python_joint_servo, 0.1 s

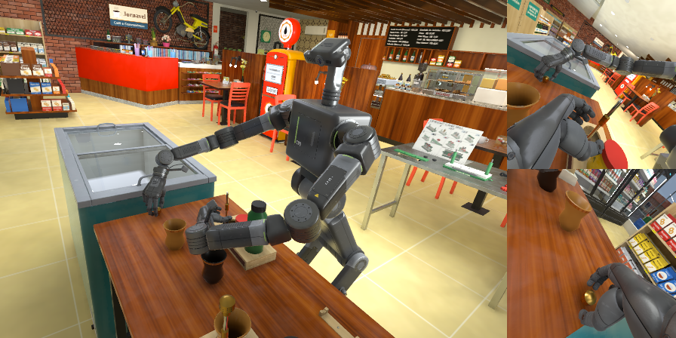R joints 55 31 -58 48 91 -55 -58, 594 -238 27, 0 -1 -100, 55 84 -1, 46, tips 15 16 124, 23 77 126, 6 77 125, -10 40 66, -22 39 59. L joints 55 23 -73 53 141 -84 -30, 394 30 136, -87 -39 -31, -40 92 -5, 44, tips 15 -18 125, 21 -77 125, 4 -77 125, -13 -77 122, -28 -79 109. Torso joints 369. Base. Camera 705 893 703, -40 -83 -38, -91 39 10
right.servo_j([0.965, 0.533, -1.014, 0.834, 1.584, -0.966, -1.006])
right.gripper.move(0.046)
right.move_thumb(0.015, 0.016, 0.124)
right.move_index(0.023, 0.077, 0.126)
right.move_middle(0.006, 0.077, 0.125)
right.move_ring(-0.010, 0.040, 0.066)
right.move_little(-0.022, 0.039, 0.059)
left.servo_j([0.961, 0.396, -1.280, 0.932, 2.467, -1.465, -0.520])
left.gripper.move(0.044)
left.move_thumb(0.015, -0.018, 0.125)
left.move_index(0.021, -0.077, 0.125)
left.move_middle(0.004, -0.077, 0.125)
left.move_ring(-0.013, -0.077, 0.122)
left.move_little(-0.028, -0.079, 0.109)
torso.move(0.369)
base.move(0.000, 0.000, 0.000)

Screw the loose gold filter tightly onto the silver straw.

right.gripper.move(0.036)
right.move_thumb(0.015, 0.023, 0.124)
right.move_index(0.023, 0.070, 0.126)
right.move_middle(0.006, 0.070, 0.125)
right.move_ring(-0.010, 0.041, 0.066)
right.move_little(-0.021, 0.039, 0.059)
left.gripper.move(0.043)
left.move_index(0.021, -0.076, 0.125)
left.move_middle(0.004, -0.076, 0.125)
left.move_ring(-0.013, -0.077, 0.121)
left.move_little(-0.027, -0.078, 0.109)
